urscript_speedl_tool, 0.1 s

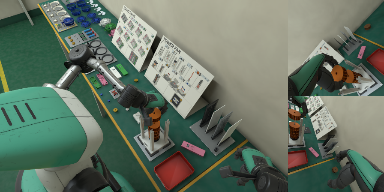R 281 652 204, 0 100 1, 29 -1 96, 66, tips 15 6 124, 24 87 125, 7 87 125, -10 40 66, -21 39 60. L 19 701 454, -5 99 11, -88 0 -47, 48, tips 15 -14 124, 24 -77 125, 6 -78 125, -10 -41 58, -22 -41 52. Base. Camera 985, -3 79 61, 100 4 0

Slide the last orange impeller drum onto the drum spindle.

speedl(in_tool([0.000, 0.000, 0.000, 0.00, 0.00, 0.00]), a=5) # right
rq_move(78) # right
set_thumb([0.000, 0.000, 0.000]) # right
set_index([0.000, 0.000, 0.000]) # right
set_middle([0.000, 0.000, 0.000]) # right
set_ring([0.000, 0.000, 0.000]) # right
set_little([0.000, 0.000, 0.000]) # right
speedl(in_tool([0.002, -0.005, 0.032, 0.00, 0.00, 0.00]), a=5) # left
rq_move(166) # left
set_thumb([0.000, 0.000, 0.000]) # left
set_index([0.000, 0.000, 0.000]) # left
set_middle([0.000, 0.000, 0.000]) # left
set_ring([0.000, 0.000, 0.000]) # left
set_little([0.000, 0.000, 0.000]) # left
set_base([0.000, 0.000, 0.00])
